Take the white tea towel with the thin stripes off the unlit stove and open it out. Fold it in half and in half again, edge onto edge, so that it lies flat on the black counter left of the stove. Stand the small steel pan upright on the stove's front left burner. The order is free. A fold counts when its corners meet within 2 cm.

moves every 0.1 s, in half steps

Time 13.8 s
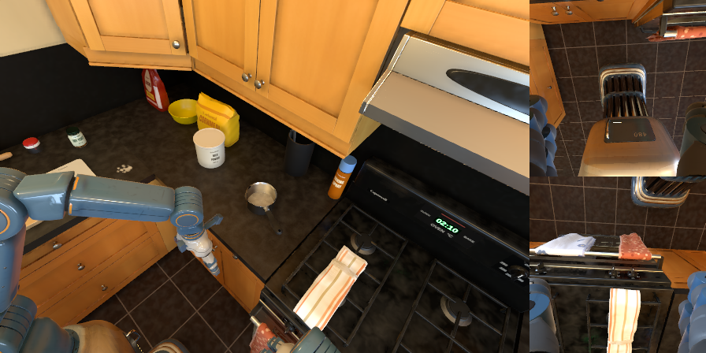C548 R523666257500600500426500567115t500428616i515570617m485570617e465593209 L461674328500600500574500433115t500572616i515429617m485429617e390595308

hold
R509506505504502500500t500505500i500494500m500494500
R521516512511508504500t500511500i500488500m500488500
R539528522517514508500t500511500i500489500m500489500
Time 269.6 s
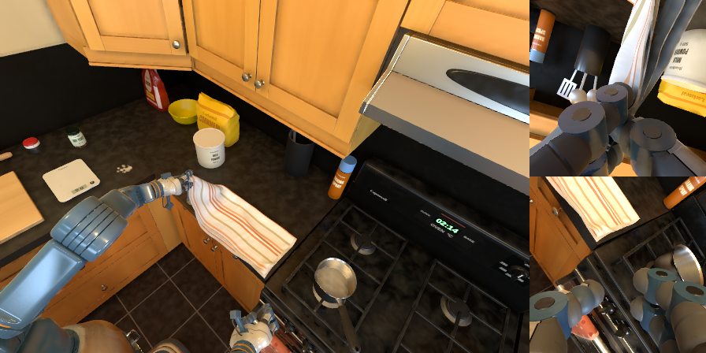C548 R507699293531557576585447505024t500476616i515523618m485523618e488612198 L440682402567528569426535557000t500499612i524504613m477499615e420616310

L539472465524508509500
L539472465524510509500
L537472465527510510500t500488489
L538472467525510511500e528512452
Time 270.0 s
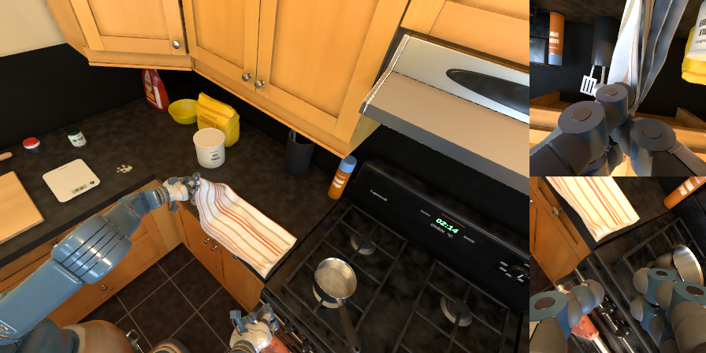C548 R507699293531557576585447505024t500476616i515523618m485523618e488612198 L448676395570520569429517568000t500498612i524504612m477499615e425616301

L538472467524508509500e527512453
L536476468524508509500e522510457
L526480475519506507500e515508466
L518486483511504504500
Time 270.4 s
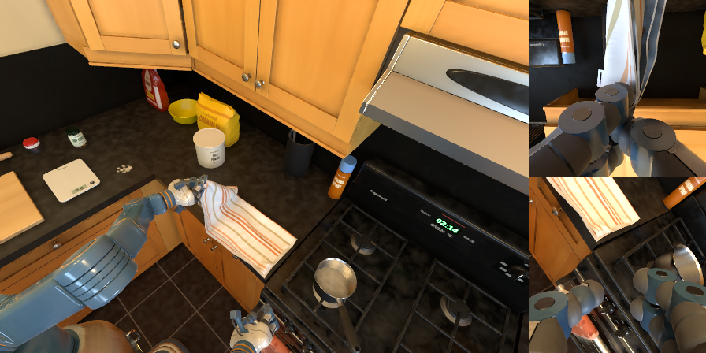C548 R507699293531557576585447505024t500476616i515523618m485523618e489612198 L455671388572514568432502573000t500498612i524504612m477500615e430619291

L509494491505502502500m508511493
L501498497503502501500
hold
hold
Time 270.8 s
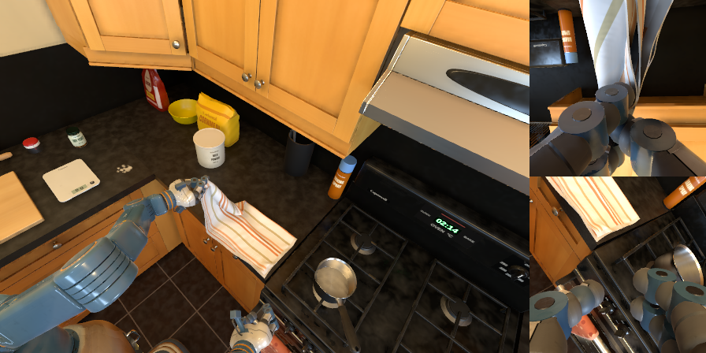C548 R507699293531557576585447505024t500476616i515523618m485523618e489612198 L456671388573514567432500574000t500498612i524504612m476500615e430619290

hold
hold
hold
hold
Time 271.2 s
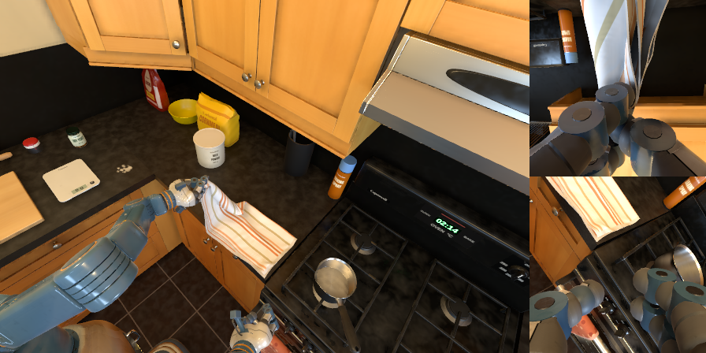C548 R507699293531557576585447505024t500476616i515523618m485523618e489612198 L456671388573514567432500574000t500498612i524504612m476500615e430619290

hold
hold
hold
hold
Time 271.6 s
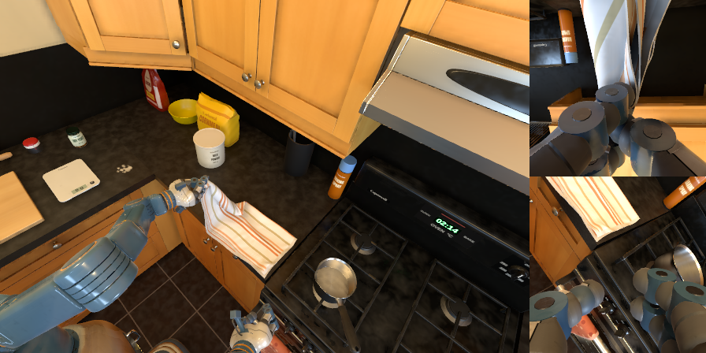C548 R507699293531557576585447505024t500476616i515523618m485523618e489612198 L456671388573514567432500574000t500498612i524504612m476500615e430619290

hold
hold
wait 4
L512504488503502507500
L528508474507504515500
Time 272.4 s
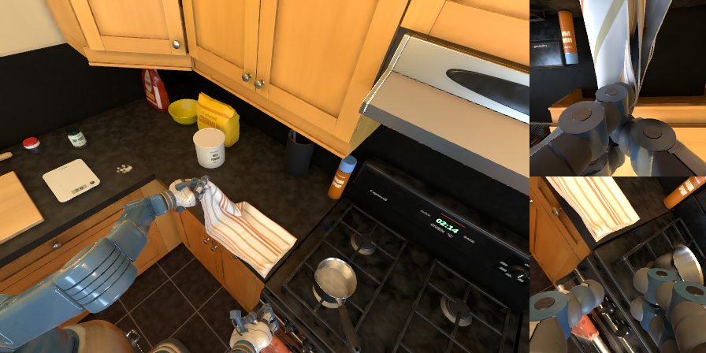C548 R507699293531557576585447505024t500476616i515523618m485523618e489612198 L457671387573515567433498574000t500498612i524504612m476500615e431619289

L539512460512506521500
L546516452514508526500
L550520451513510529500
L548524451513510529500e518530439
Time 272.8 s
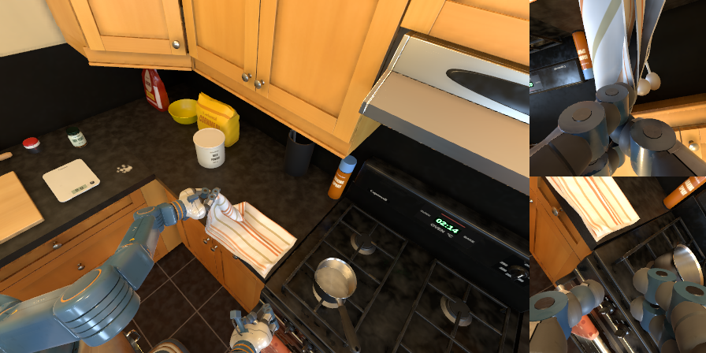C548 R507699293531557576585447505024t500476616i515523618m485523618e489612198 L467675377574522564440479577000t500498612i524504612m476500615e435623277

L547528454514510526500
L545530455513512527500t500489490
L542534458513512527500
L540538462513514527500
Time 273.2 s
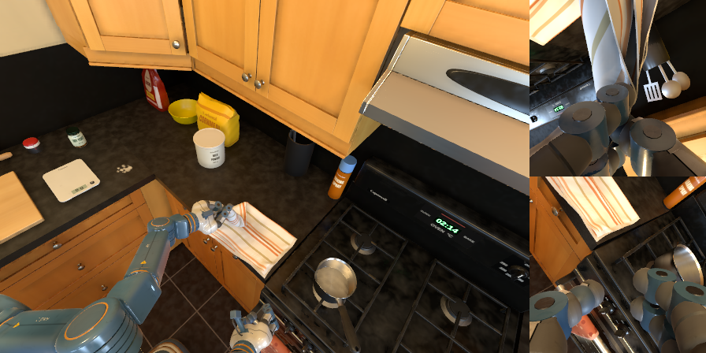C548 R507699293531557576585447505024t500476616i515523618m485523618e488612198 L477682368573531560453460578000t500498612i524505612m476501615e438630266

L539542460513516529500
L539542460513514529500
L540542462511514528500
L535540466509512524500e507532472
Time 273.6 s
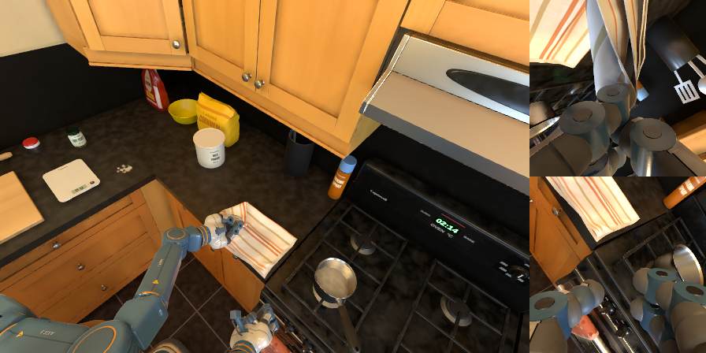C548 R507699292531557576585447505024t500476616i515523618m485523618e488612198 L486691359572542556473444578000t500498612i524505612m476501614e440637259

L526530475508510518500e505528478
L517520484506508513500
L508510490
L503500497501500502500
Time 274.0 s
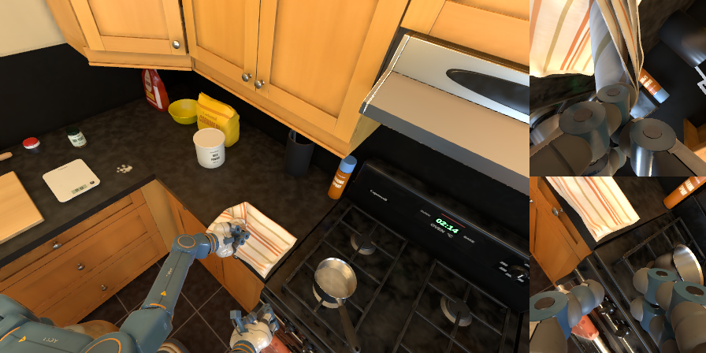C548 R507699293531557576585447505024t500476616i515523618m485523618e488612198 L490696355570547554483438577000t500498611i524505612m476501614e441641256

hold
hold
hold
hold
L499502498
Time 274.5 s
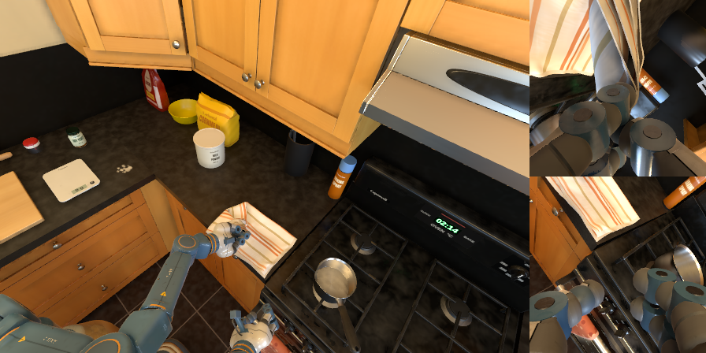C548 R507699293531557576585447505024t500476616i515523618m485523618e488612198 L490696355570547554483438576000t500498611i524505612m476501614e440641256

L507512492504504505500
L517522485508508512500
L527532481511510515500
L530538479513512518500
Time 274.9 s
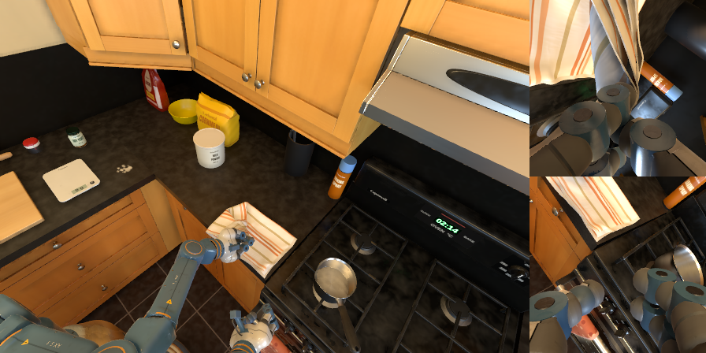C548 R507699293531557576585447505024t500476616i515523618m485523618e488612198 L494701353569549553491433574000t500498611i524505612m476501614e441645254

L529540478514514520500
L529540478513514518500
L528542480513514518500
L527544481513514518500
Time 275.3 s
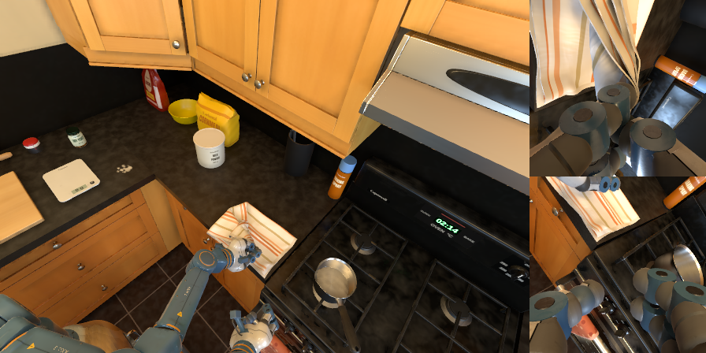C548 R507699293531557576585447505024t500476616i515523618m485523618e488612198 L501711348567555551511425565000t500497611i524505611m476501614e443653252

L526546484513514518500
L523548487511514519500
L521548488511514519500e504542500
L519546489512514516500e503536501
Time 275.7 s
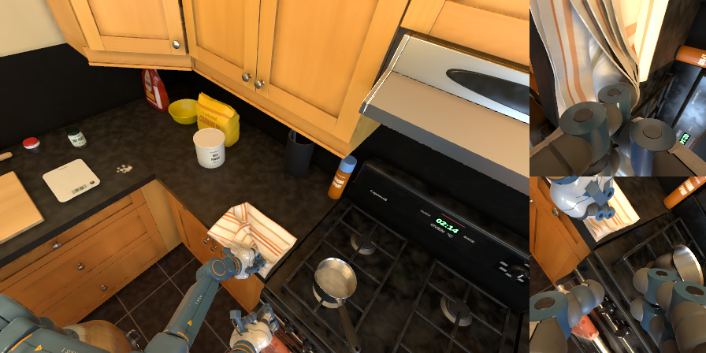C548 R507699293531557576585447505024t500476616i515523618m485523618e488612198 L507722345564559549529423556000t500497611i524506611m476502614e444661251

Re501502497 L516536488510512513500e503516507
L512526492507508510500e504496514
L507512497503504505500e502492510
Le500502500
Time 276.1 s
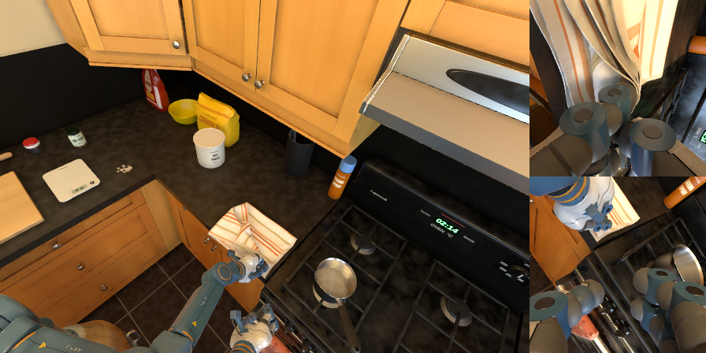C548 R507699293531557576585447505024t500476616i515523618m485523618e488613197 L509727343562562548537422551000t500497611i524506611m476502614e444663253

L499498498
hold
hold
hold
L492484506497496495500
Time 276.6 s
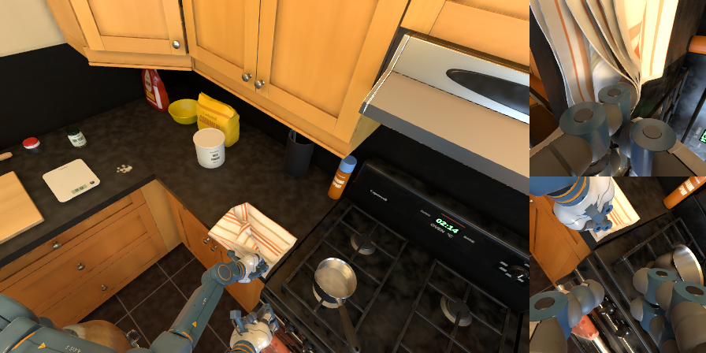C548 R507699293531557576585447505024t500476616i515523618m485523618e489613197 L509727343563562548537423551000t500497611i524506611m476502614e444663253

L484466512492492488500
L474450521487488482500
L468442526485484478500
L466438527485482476500
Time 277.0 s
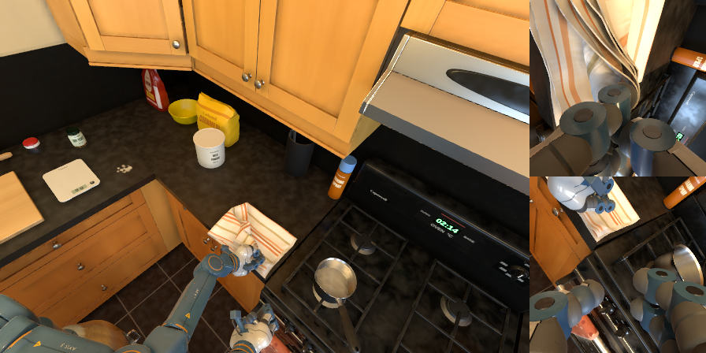C548 R507699293531557576585447505024t500476616i515523618m485523618e489613197 L504717348566557549522423560000t500497611i524506611m476502614e444656254

L466436527484480474500
L464438528484480474500
L463440530484482474500
L462440533484482474500
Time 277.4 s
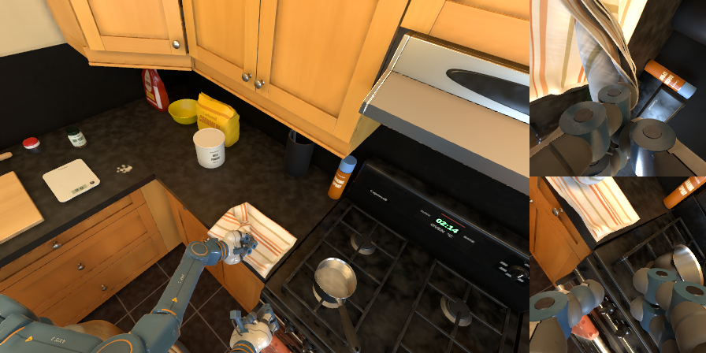C548 R507699293531557576585447505024t500476616i515523618m485523618e489613197 L496704354569550552498430571000t500497611i524506611m476502613e442645257

L462442533485482472500
L459444534485484472500
L456446538487484471500e490464527
L454448543487484471500e491468528
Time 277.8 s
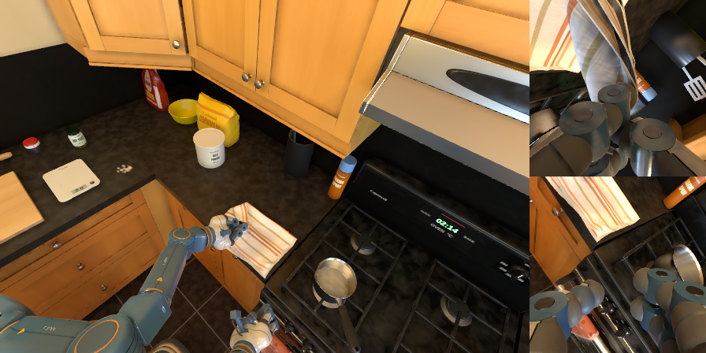C548 R507699293531557576585447505024t500476616i515523618m485523618e489613197 L487691361572541556474442577000t500497611i524506611m476503613e440635262

L452452544487484471500
L450456545487486471500
L447462547487486471500
L444468550487486471500
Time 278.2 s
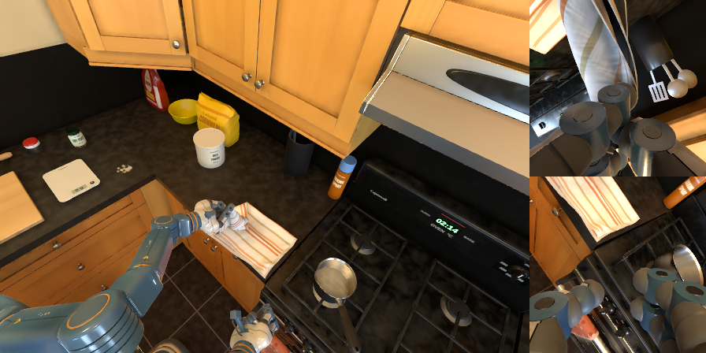C548 R507699293531557576585447505024t500476616i515523618m485523618e489613197 L476682372574531560453458578000t500497611i524506611m476503613e437627271

L442474551485486472500
L437482555485488472500e483478567
L433488560484490470500e482484576
L429496561484490470500m509507495e479488584
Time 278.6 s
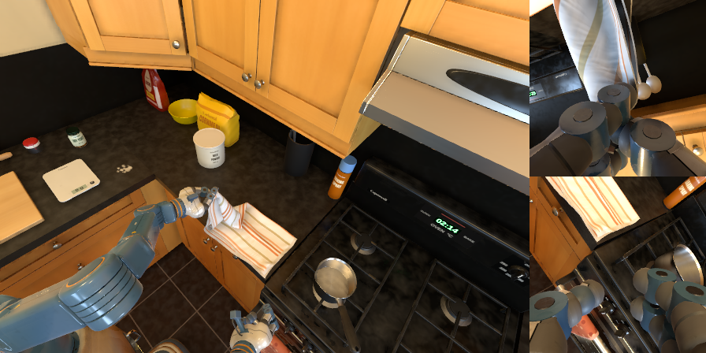C548 R507699292531557576585447505024t500476616i515523618m485523618e489613197 L462677384574522564439480577000t500497611i524506611m476503613e433622286

L429504561482490471500e475494589
L431512560482492471500t500490491e473502590
L432520558483492473500e470510589
L433530555479490474500m507502499e469514585
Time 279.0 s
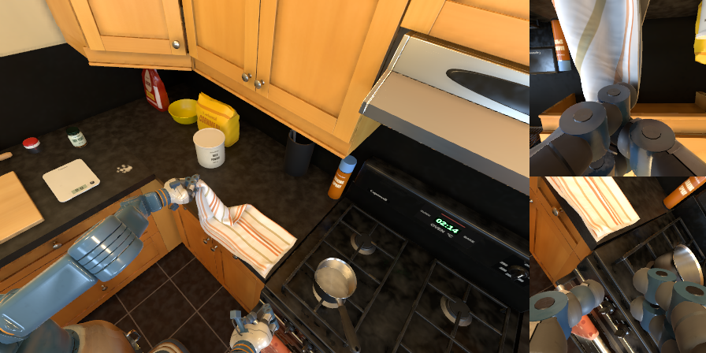C548 R507699293531557576585447505024t500476616i515523618m485523618e488613197 L446680397573514567432504573000t500496610i524506611m478509609e427622306

L435536554476490476500m507501500e465518582
L437542553477492478500e464524580
L439548550477492478500e464532576
L440550547477492478500
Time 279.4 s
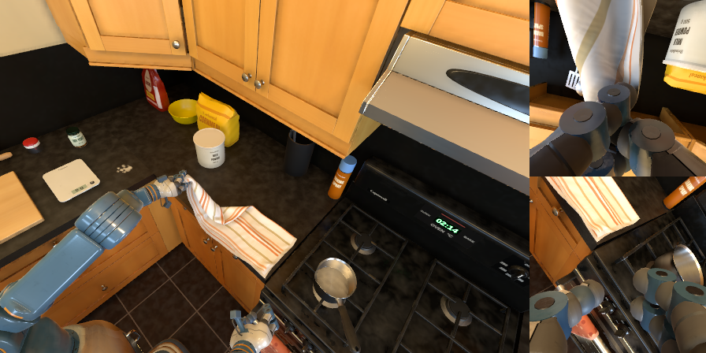C548 R507699293531557576585447505024t500476616i515523618m485523618e489613197 L432690409571513569430529565000t500496610i524506611m478509609e419627324

L446548545479492479500
L457536535484494485500
L471524522489496490500
L484512509
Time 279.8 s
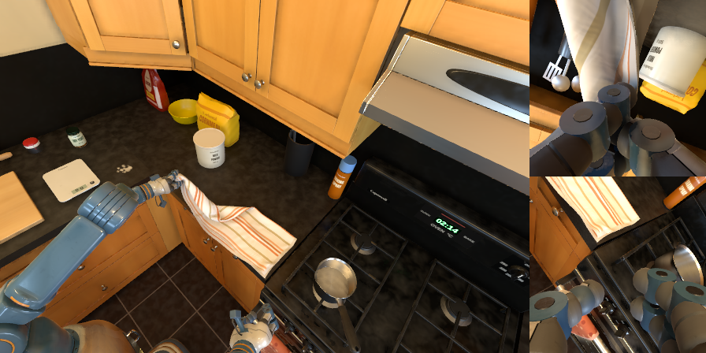C548 R507699293531557576585447505024t500476616i515523618m485523618e488613197 L423698417569513571432546557000t500496610i524506611m478509609e412633334

hold
L500500500
hold
hold
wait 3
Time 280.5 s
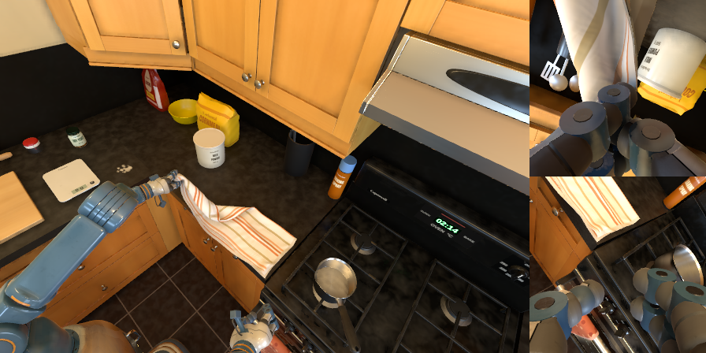C548 R507699293531557576585447505024t500476616i515523618m485523618e488613197 L422699418569514571432546557000t500496610i524506611m478509609e412634335

Le491492504
Le468478512
Le450468516
Le444468517
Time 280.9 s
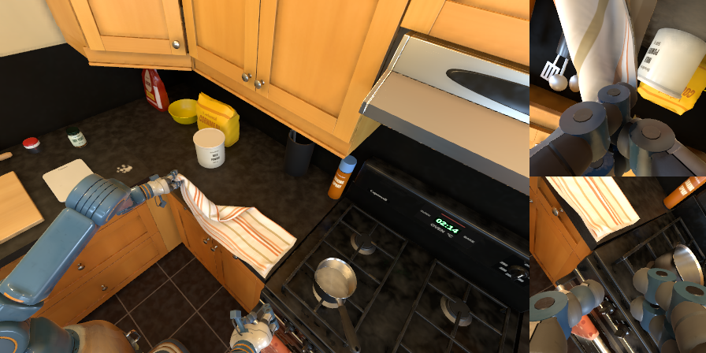C548 R507699293531557576585447505024t500476616i515523618m485523618e489613197 L422699418569513571432546557000t500496610i524506611m478509609e406630337

Le442472518
L501498497e446476516
L512490488504502505500e470476501
L526478475509504511500
